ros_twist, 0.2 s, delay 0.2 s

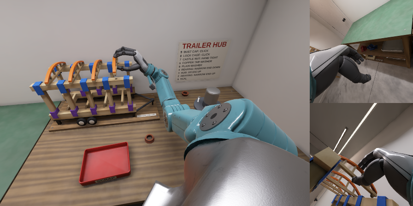R 541 -502 283, 79 62 1, -1 0 100, 36, tips 16 15 125, 21 66 125, 4 66 126. L 469 380 191, 0 0 -100, -100 0 0, 50, tips 15 -14 124, 22 -80 125, 4 -79 126. Base. Head -60 39. Camera 109 -74 519, 38 -67 -63, -87 -50 0

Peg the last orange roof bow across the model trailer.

right_twist: {linear: {x: -0.004, y: 0.001, z: -0.022}, angular: {x: 0.00, y: 0.00, z: 0.00}}
right_gripper: {position: 0.021}
right_thumb: {thumb_x: 0.000, thumb_y: 0.000, thumb_z: 0.000}
right_index: {index_x: 0.000, index_y: 0.000, index_z: 0.000}
right_middle: {middle_x: 0.000, middle_y: 0.000, middle_z: 0.000}
left_twist: {linear: {x: 0.000, y: 0.000, z: 0.000}, angular: {x: 0.00, y: 0.00, z: 0.00}}
left_gripper: {position: 0.050}
left_thumb: {thumb_x: 0.000, thumb_y: 0.000, thumb_z: 0.000}
left_index: {index_x: 0.000, index_y: 0.000, index_z: 0.000}
left_middle: {middle_x: 0.000, middle_y: 0.000, middle_z: 0.000}
cmd_vel: {linear: {x: 0.000, y: 0.000}, angular: {z: 0.00}}
head: {pan: 0.00, tilt: 0.00}
